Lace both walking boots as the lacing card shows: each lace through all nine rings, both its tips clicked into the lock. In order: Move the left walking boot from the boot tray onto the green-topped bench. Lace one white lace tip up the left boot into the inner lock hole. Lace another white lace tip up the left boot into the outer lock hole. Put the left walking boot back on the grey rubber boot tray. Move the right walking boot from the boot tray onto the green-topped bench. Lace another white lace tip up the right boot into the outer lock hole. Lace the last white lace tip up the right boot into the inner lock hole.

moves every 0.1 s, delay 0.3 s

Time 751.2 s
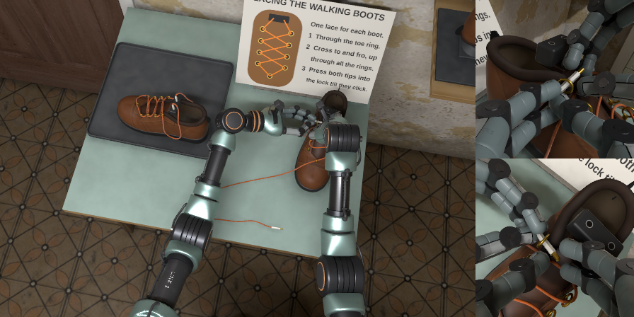C568 R563810397502584553588473539008t500487645i512512647m488512647e558788291 L554815403596527510515484402000t500504646i512497648m488498647e472812323

hold
L502498497
hold
hold
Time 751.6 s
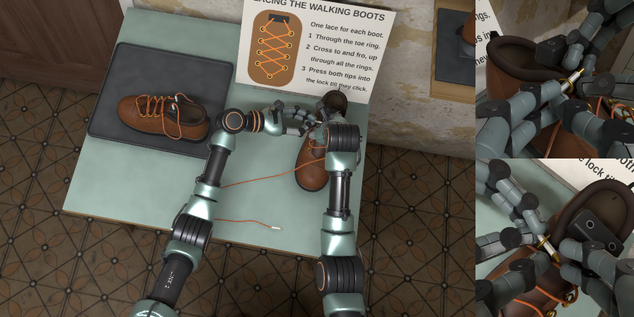C568 R563810397502584553588473539008t500487645i512512647m488512647e558788291 L554815403596527510515484402000t500504646i512497648m488498647e472813322

hold
L500499498
L499500499
L498500499
L498500500
Lt500495497i500506497m500503498
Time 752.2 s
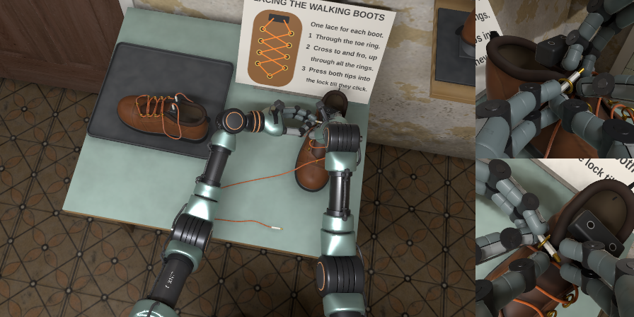C568 R563810397502584553588473539008t500487645i512512647m488512647e558788291 L554815403596527510515484402000t500504646i512497648m488498647e472813322

Lt500496498m500503499
hold
Li500505498
hold
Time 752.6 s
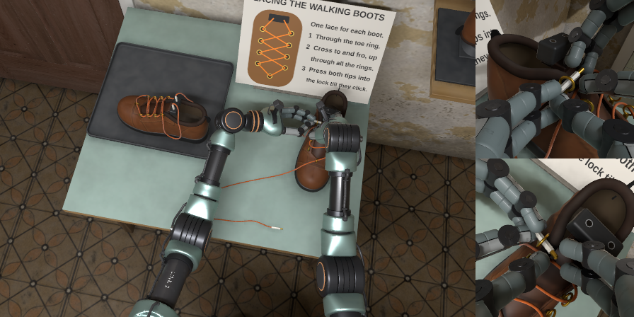C568 R563810397502584553588473539008t500487645i512512647m488512647e558788291 L554816403596527510514484402000t500504646i512497648m488498646e471812323

hold
hold
L500499499
hold
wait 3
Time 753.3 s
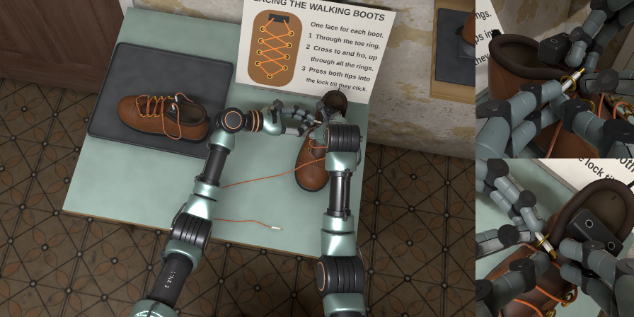C568 R563810397502584553588473539008t500487645i512512647m488512647e558788291 L554816403596527510515484402000t500504646i512498648m488498647e471812323

hold
hold
hold
hold
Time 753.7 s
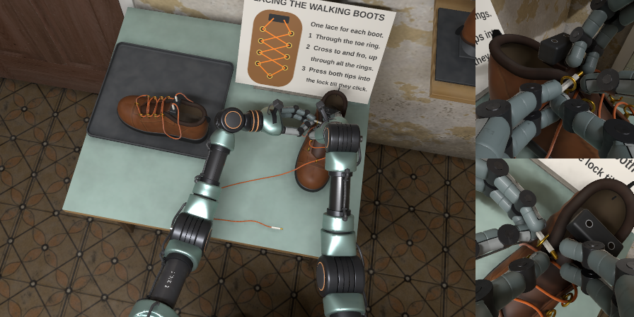C568 R563810397502584553588473539008t500487645i512512647m488512647e558788291 L554816403596527510515484402000t500505646i512498648m488498647e471812323

hold
R500500498502500502500 L500499499497502500500
R500500497503501504500 L500499499495504499500
R501501496504501505500 L499499499493506499500
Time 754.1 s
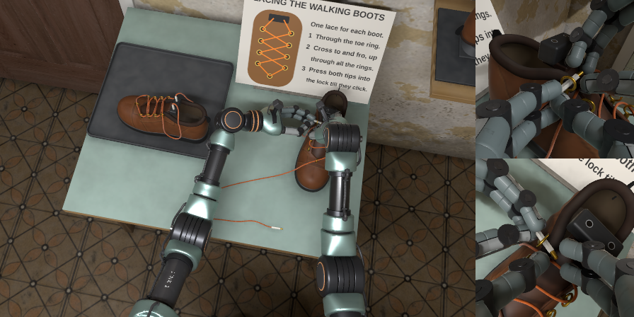C568 R563810397502584553588473539008t500487645i512512647m488512647e558788291 L554816403596527510515484402000t500505646i512498648m488498647e471812323

R501500495504500504500 L500499498493505499500
L501498497496503499500
R500499498501500501500 L502498495
L503497495
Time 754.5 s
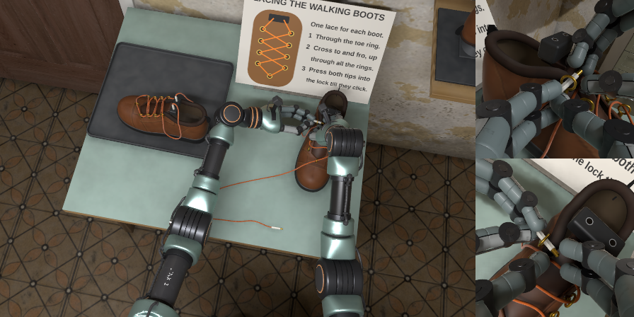C568 R563811397498582557590476537008t500487645i512512647m488512647e558793290 L554816403596526502508477403000t500505646i512498648m488498647e472806326

L503497496
hold
Lt500494497i500506497
Lm500504498
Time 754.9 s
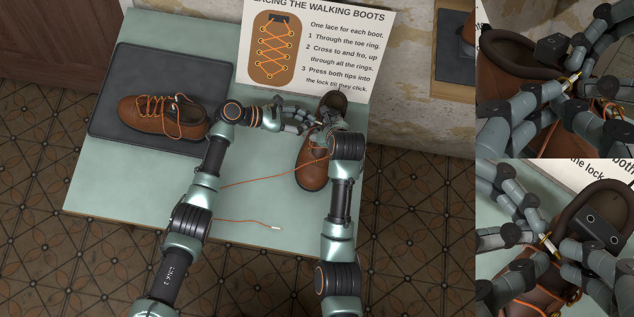C568 R563811396497581559590477537008t500487645i512512647m488512647e558796289 L554816403597526500507474404000t500505646i512498648m488498647e472803327

Lt500493497
hold
hold
R501497497499499501500 L500499498
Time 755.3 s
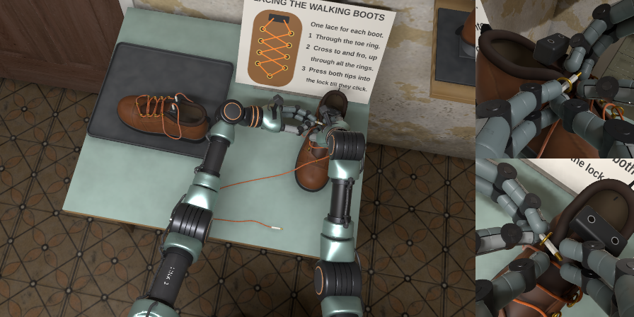C568 R563811396497581559590477537008t500487645i512512647m488512647e558796289 L554815402597526500507474404000t500504646i512498648m488499647e472803327

R501495495499499502500 L498499499
R502491493 L495501501i500507497
R504489491 L493501503
R507485488 L490502504t500495498i500506498m500503499
R511482487 L489502504i500505498m500502499
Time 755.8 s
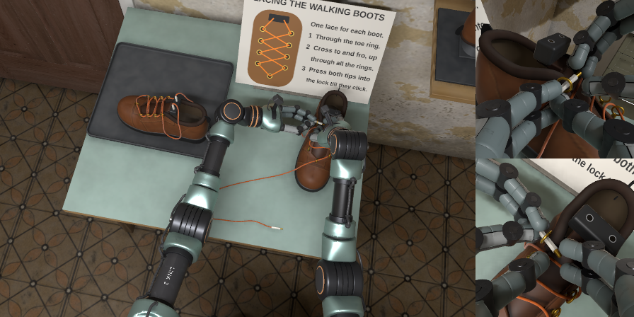C568 R563810395495581558590478538008t500487645i512512647m488512647e559795289 L554816403597526500507474404000t500504646i512498648m488499647e472803327

R515479486 L489500505
R516479485500499501500 L490495504t500495498
R513483487 L492487502
R511487490499499501500 L495482499499500501500
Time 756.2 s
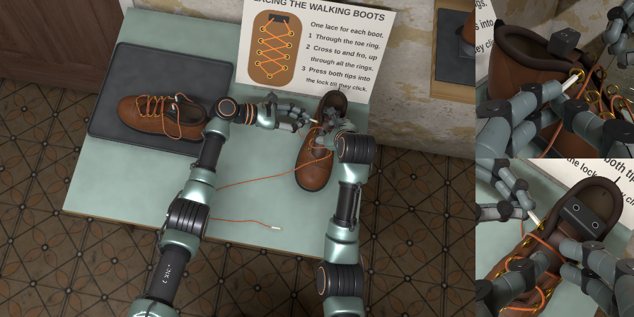C568 R567802390495581558590478538008t500487645i512512647m488512647e561797289 L550817406597526500507474404000t500505646i512498648m488498647e470797330

R506492494 L499479493496499504500
L503480487492498507500
L507484480487497510500
L509485477483496512500m500503499
